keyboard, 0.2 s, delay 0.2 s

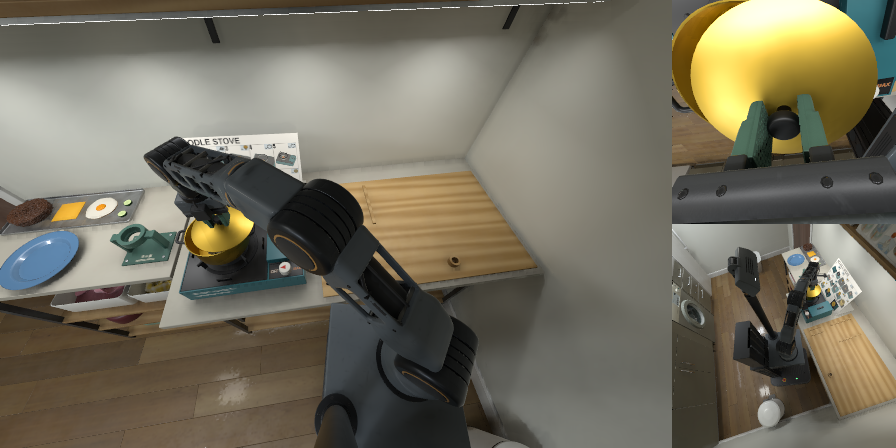R -306 475 343, 1 100 0, 99 -1 15, 26. Base. Camera 715, 0 82 57, 100 0 0

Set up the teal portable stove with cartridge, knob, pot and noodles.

> a2 x26
